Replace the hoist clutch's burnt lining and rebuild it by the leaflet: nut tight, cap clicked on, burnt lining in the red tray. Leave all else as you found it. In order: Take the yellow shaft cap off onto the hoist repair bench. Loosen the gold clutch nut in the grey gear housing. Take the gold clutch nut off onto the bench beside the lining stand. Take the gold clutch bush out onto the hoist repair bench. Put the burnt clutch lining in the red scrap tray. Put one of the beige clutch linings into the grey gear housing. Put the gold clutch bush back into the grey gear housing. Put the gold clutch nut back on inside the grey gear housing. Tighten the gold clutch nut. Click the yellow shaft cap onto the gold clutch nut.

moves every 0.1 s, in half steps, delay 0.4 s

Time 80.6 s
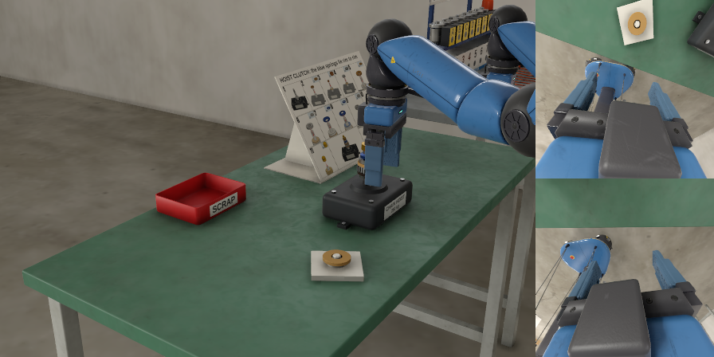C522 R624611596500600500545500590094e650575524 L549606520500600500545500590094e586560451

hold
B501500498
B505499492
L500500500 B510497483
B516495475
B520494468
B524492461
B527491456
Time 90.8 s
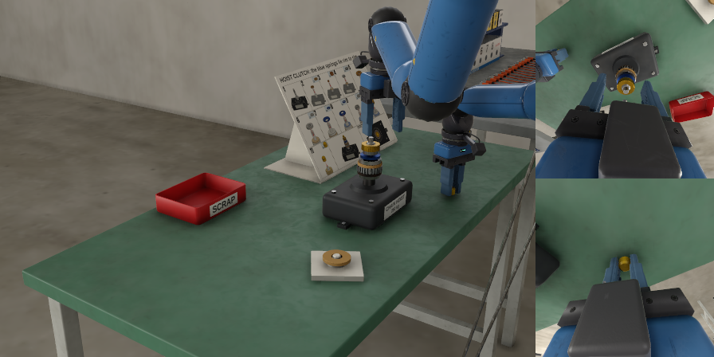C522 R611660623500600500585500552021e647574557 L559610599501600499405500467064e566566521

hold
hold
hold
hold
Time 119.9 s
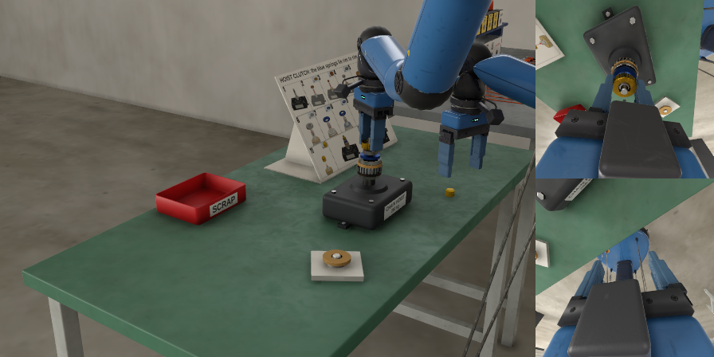C522 R599625572500600500586501552080e664580527 L556621603500600500554500416040e565564523

L501498498500392500500
L501498498500392500500
L501498498500392500500
L501498498500392500500
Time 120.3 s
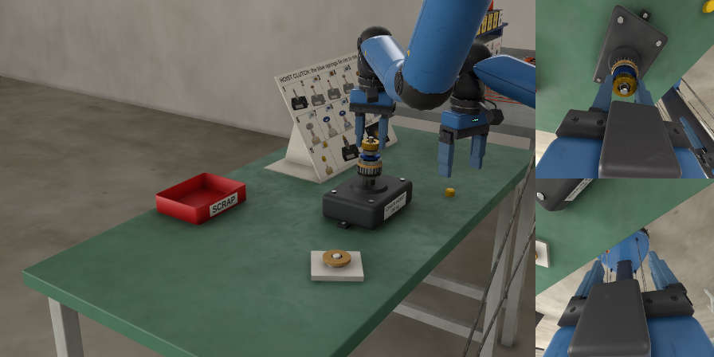C522 R599625572500600500586501552080e664580527 L556621603500600500599500484040e565564523

L501498498500392500500
L501498498500392500500
L501498498500392500500
L501498498500392500500
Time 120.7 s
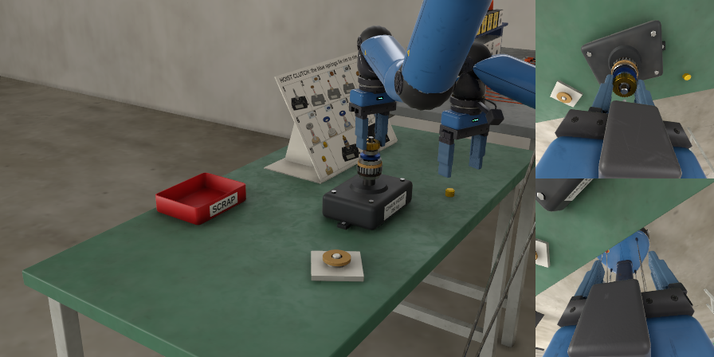C522 R599625572500600500586501552080e664580527 L556621603500600500578500562040e565564523

L501498498500392500500
L501498498500392500500
L500498500500392500500
L500498500500392500500
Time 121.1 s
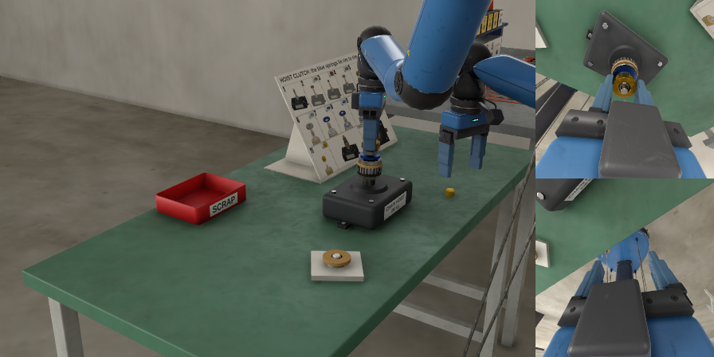C522 R599625572500600500586501552080e664580527 L556621603500600500507500600040e565564523

L500498500500392500500
L500498500500392500500
L500498500500400500510
L500498500500438500508
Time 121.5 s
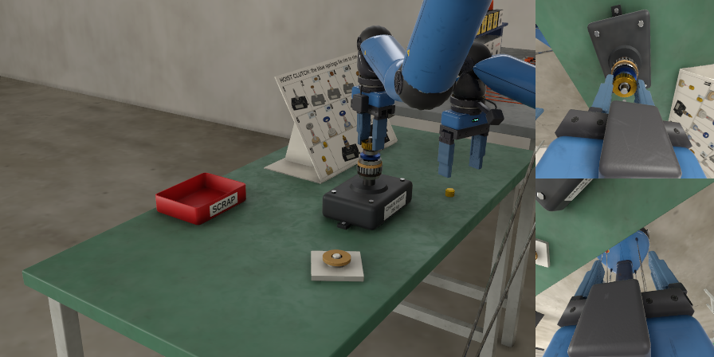C522 R599625572500600500586501552080e664580527 L556621603500600500430500572040e565564523

hold
hold
L500498500500500500500
hold
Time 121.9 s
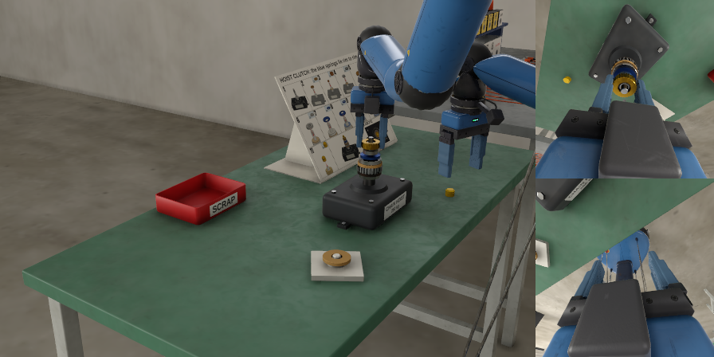C522 R599625572500600500586501552080e665580527 L556621603500600500401500512040e565564523

L501500498500508500500
L501500498500546500500
L500500500500588500500
L500500500500604500500
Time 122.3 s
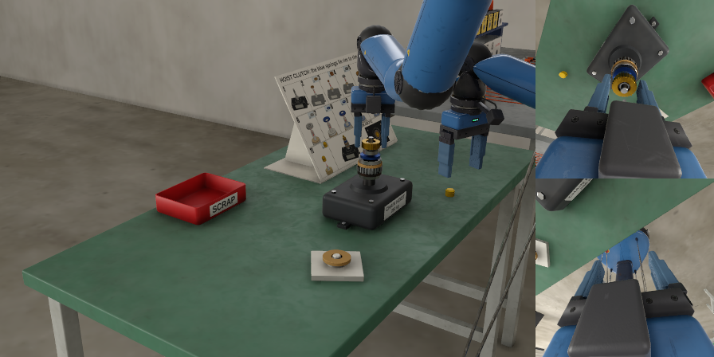C522 R599625572500600500586501552080e664580527 L556621603500600500401500512048e565564524

L500500500500608500500
L500500500500608500500
L500498500500608500500
L501498498500608500500
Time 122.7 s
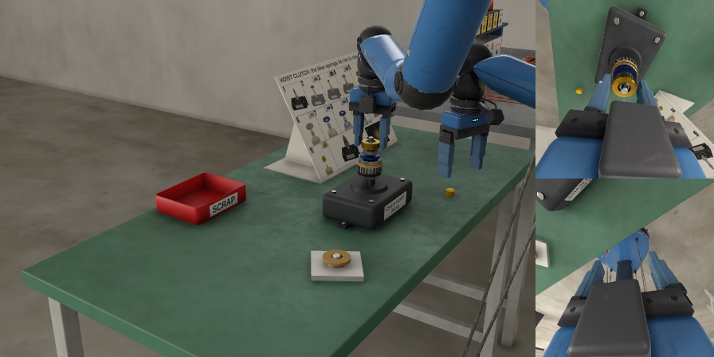C522 R599625572500600500586501552080e664580527 L556621603500600500428500570048e565564523

L501500498500608500500
L500500500500606500500
L500500500500608500500
L500498500500608500500
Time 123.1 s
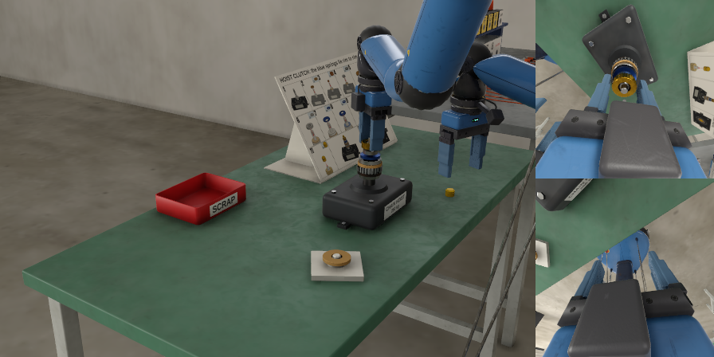C522 R599625572500600500586501552080e664580527 L556621603500600500504500600048e565564523

L500498500498608499500
L500500500498608499500
L500500500500606500500
L500500500500606500500
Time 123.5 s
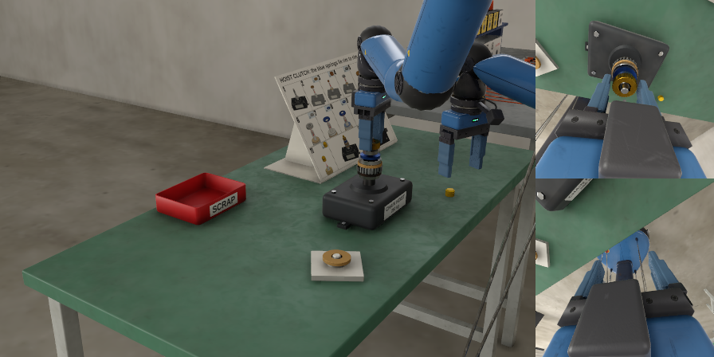C522 R599625572500600500586501552080e664580527 L556621603500600500577500564048e565564523

L501500498500608500500
L501498498500608500500
L500500500500608500500
L500500500500608500500
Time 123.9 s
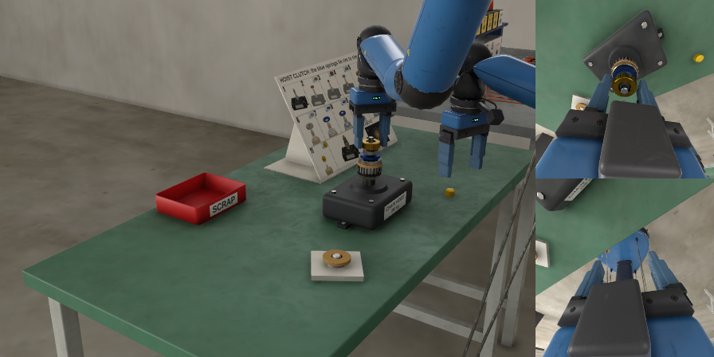C522 R599625572500600500586501552080e664580527 L556621603500600499600500497048e565564524

L500498500500608500500
L500498500500608500500
L500500500500608500500
L500500500500608500500
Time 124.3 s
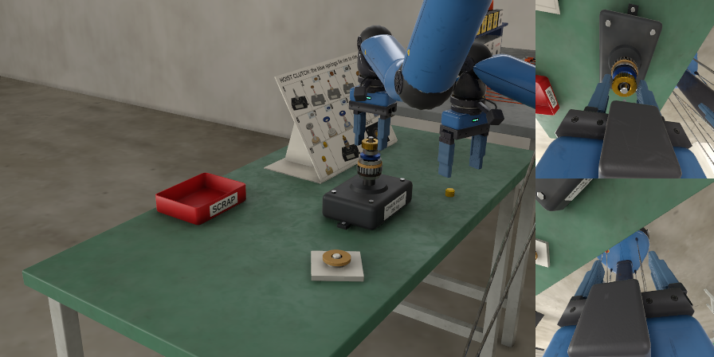C522 R599625572500600500586501552080e664580527 L556621603500600500565500424048e565564524

L500500500500608500500
L500500500500606500500
L500500500500608500500
L501498498500608500500
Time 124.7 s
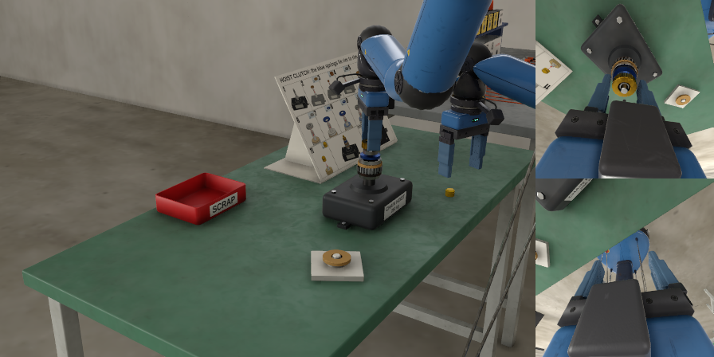C522 R599625572500600500586501552080e664580527 L556621603500600500476500403048e565564524

L501498498500600500500
L500500500500562500500
hold
hold
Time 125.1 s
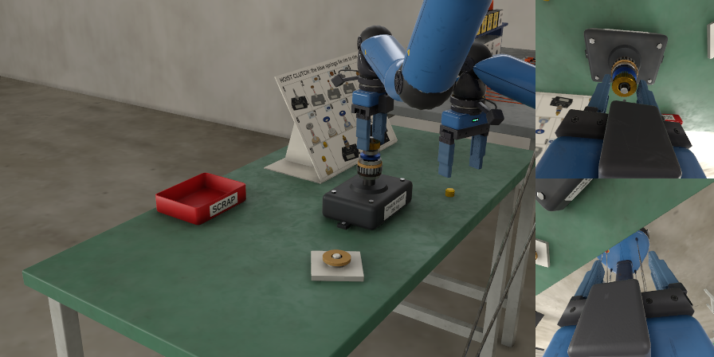C522 R599625572500600500586501552080e664580527 L556621603500600500413500451048e565564523

L500498500500500500460
L500498500500500500460
L500500500500500500460
L501500498500500500460
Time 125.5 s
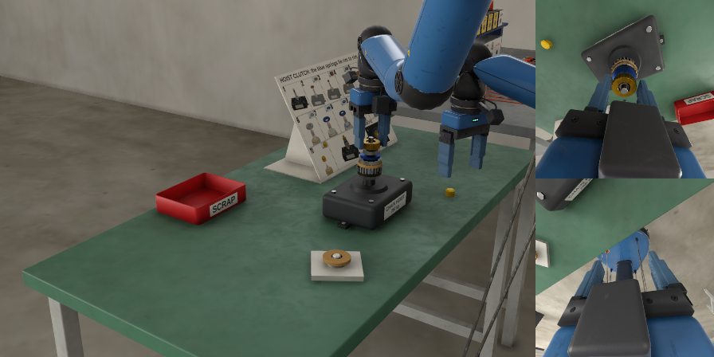C522 R599625572500600500586501552080e664580527 L556621603500600500405500468048e565564523

L501500498500492500500
L501500498500452500500
L500500500500412500500
L500500500500396500500
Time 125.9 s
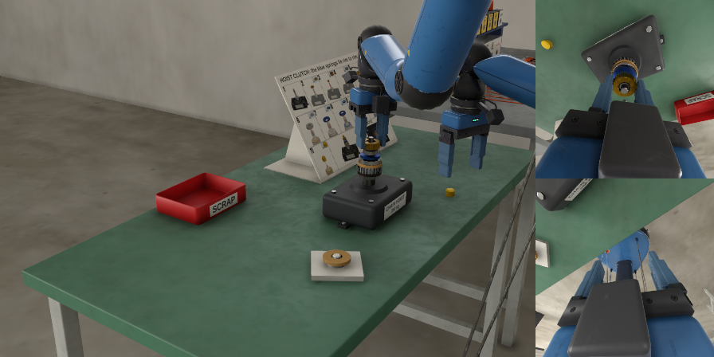C522 R599625572500600500586501552080e664580527 L556621603500600500405500468041e565564523

L500500500500392500500
L500498500500392500500
L500498500500392500500
L501498498500392500500
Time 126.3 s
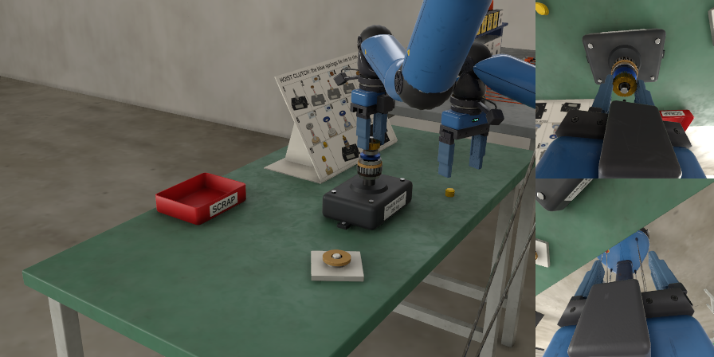C522 R599625572500600500586501552080e664580527 L556621603500600500437500423041e565564524

L501496498500392500500
L500496500500392500500
L500496500500392500500
L500494500500392500500
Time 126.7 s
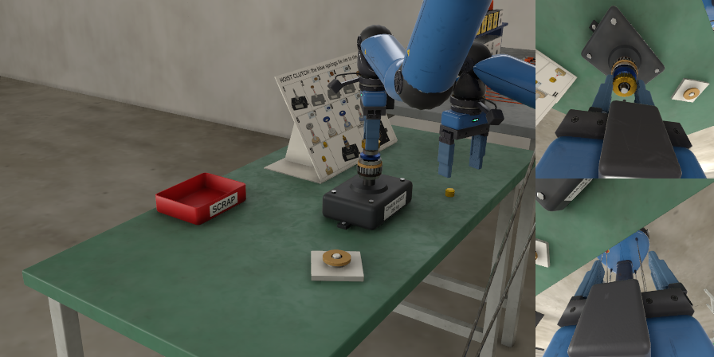C522 R599625572500600500586501552080e664580527 L556621603500600500525500403041e565564524

L501496498500392500500
L500498500500392500500
L500498500500392500500
L500496500500392500500
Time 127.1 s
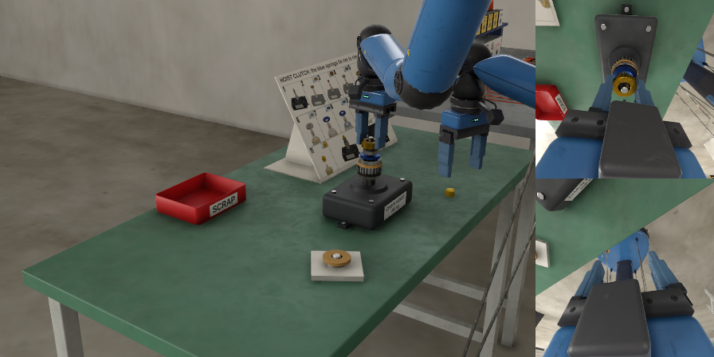C522 R599625572500600500586501552080e664580527 L556620603500600500584500445041e565564524

L500496500500400500500
L500498500500440500500
L501498498500480500500
hold
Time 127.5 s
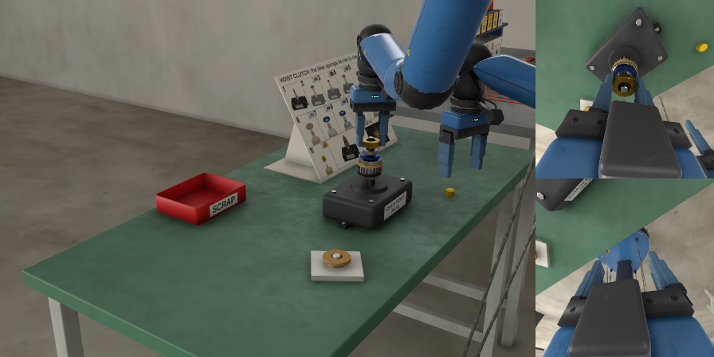C522 R599625572500600500586501552080e664580527 L556620603500600500597500525041e565564523

hold
L500476500
L499454497
L492454491
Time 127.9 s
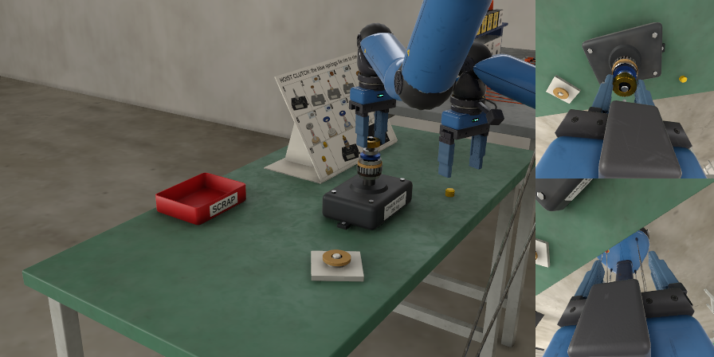C522 R599625572500600500586501552080e664580527 L556620603500600500586500551041e565564523

L483464482
L464482463
R497498501 L445504444
R481492513 L434526433
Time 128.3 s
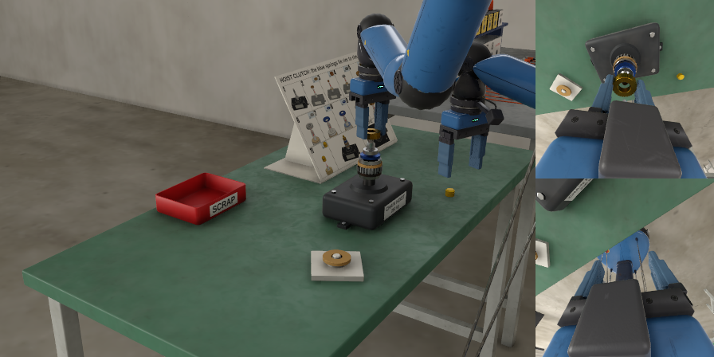C522 R599625572500600500586501552080e664580527 L555612602500600500586500550041e565564523

R464482526 L432542433
R445474538 L435554436499498502500
R430468550 L438562439
R424466557 L441568442
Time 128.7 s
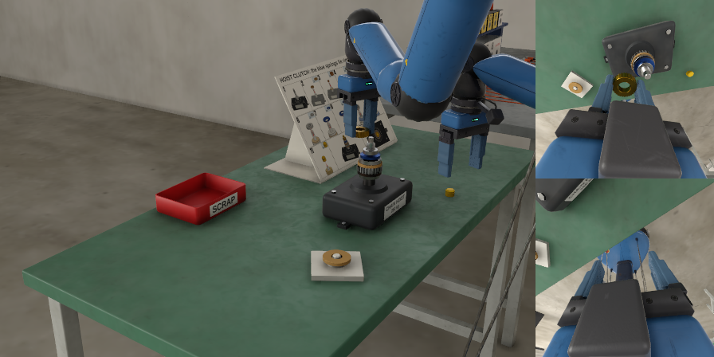C522 R598624573499600500586501552080e663580529 L545613591500600500586500550041e561569514

R424468557 L446574446
R421476558 L451578450
R421486558 L455582453
R421498558 L462586458
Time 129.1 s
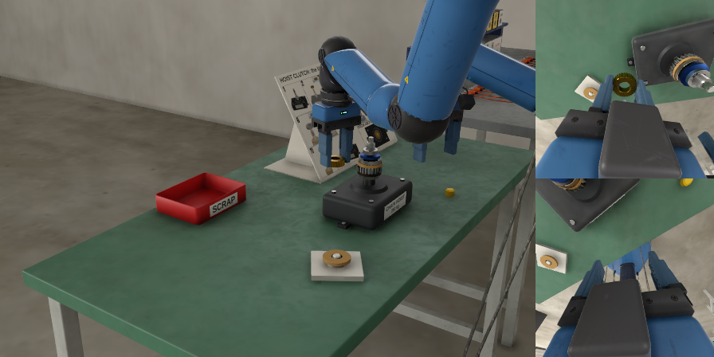C522 R583618583500600500586500552080e647578539 L531627577500600500586500551041e559574503

R425510553 L467586466
R444522540 L480574478
R466534525502500501500 L491554490
R485550512 L497536497
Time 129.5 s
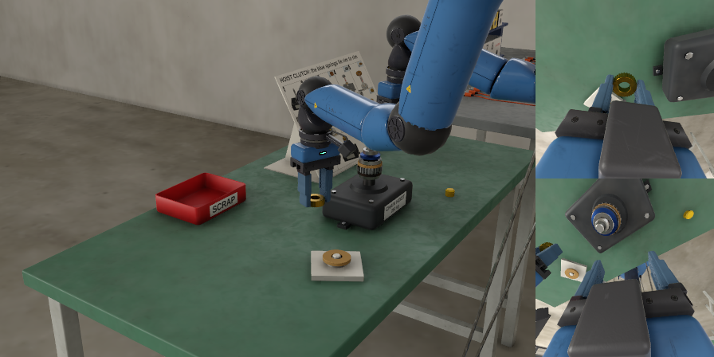C522 R563615598500600499586500552080e630570552 L520648566500600500586500551041e558576497

R497560503 L501522498
R503558499
R503548499 L501500498
R501534498
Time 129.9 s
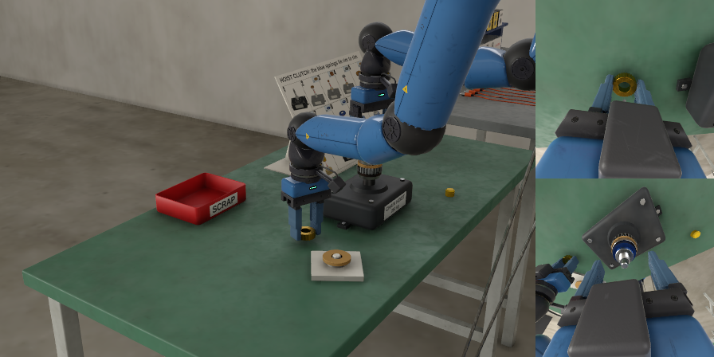C522 R556623603501600500586500552080e622565557 L517659564500600500586500551041e556575498

R500522500
R500512500
hold
R501498498
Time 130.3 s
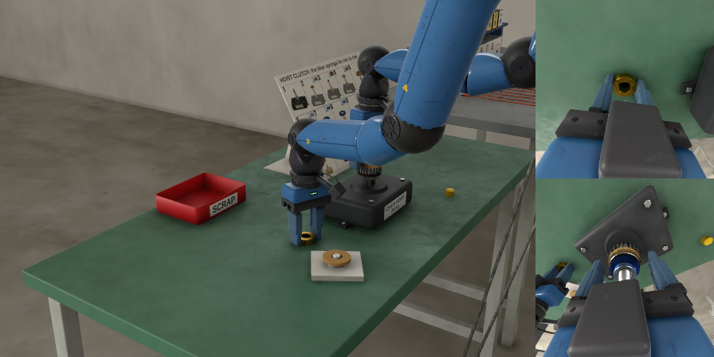C522 R557633603500600500586500552080e621564557 L517660563500600500586500551041e556575498

R501498498500500500460 L500500500500500500522
R501500498500500500460
R500500500500500500460
R500500500500500500460
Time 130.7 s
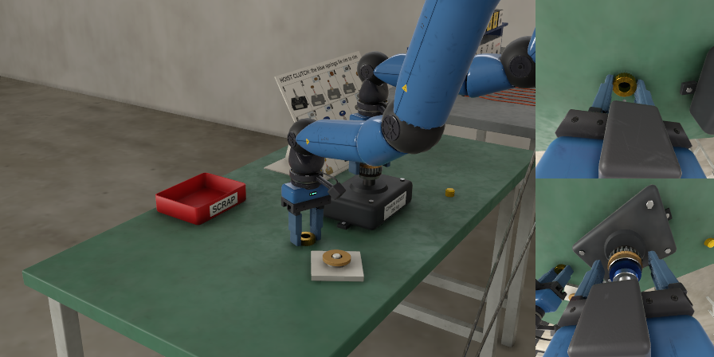C522 R556635603500600500586500552080e621564557 L517660563500600500586500551041e556575498

R500498500500500500460
R500498500500500500490
R500498500500500500490
R500498500500500500490
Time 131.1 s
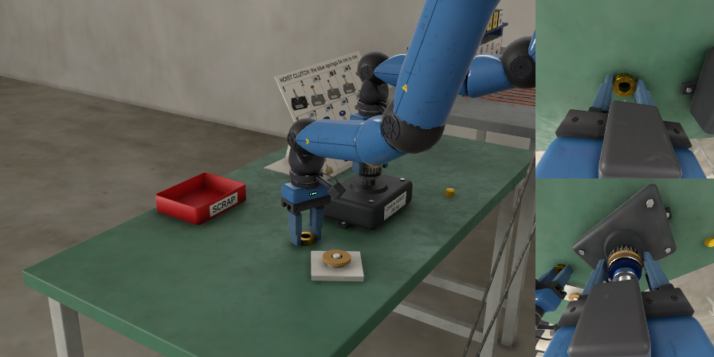C522 R556635603500600500586500552058e621564557 L517660563500600500586500551061e556575498

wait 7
R499498502
hold
hold
R500472500
R500446500 L502496501
R500430500 L502476501
R502424501 L504454501500500500497
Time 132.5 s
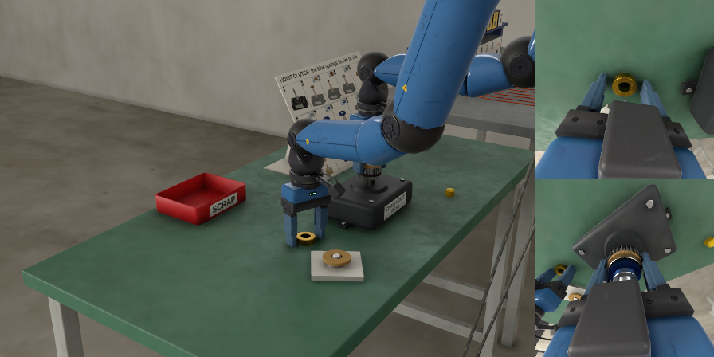C522 R556635603500600500586500552058e621564558 L517660563500600500586500551063e556575498

R503422499 L512434508
R504430499 L521420520
R521442505 L530414529
R544458515 L537418536
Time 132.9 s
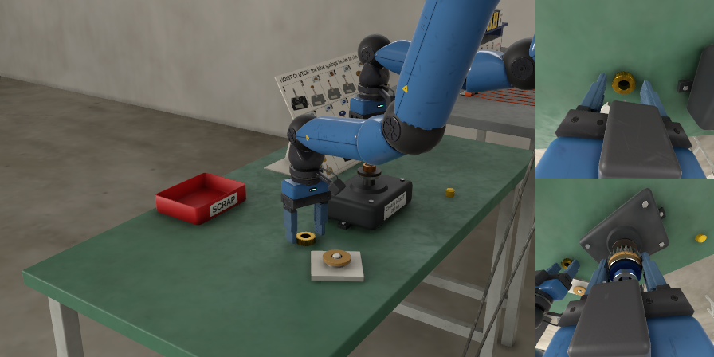C522 R556621603500600500586500552058e622565557 L518655564500600500586500551063e557576497

R571474522 L543422542
R594490527 L545424547500500500497
R604508529 L549428548
R604522529 L553432549
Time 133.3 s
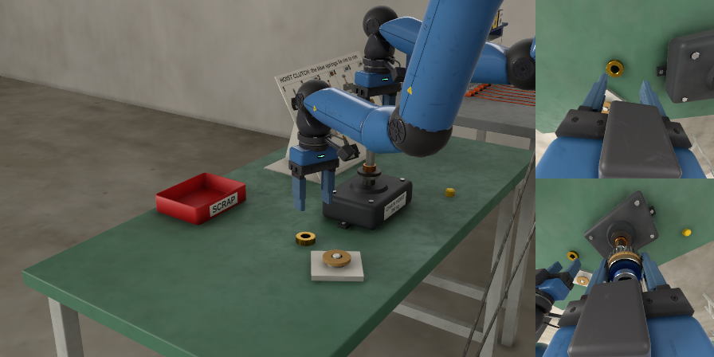C522 R561609605500600500586500552058e624566557 L524637570499600500586500551060e559576498

R596536528 L556438553499500497500
R588548526 L557444557499500497497
R581560523 L558454560
R569566521 L561462563
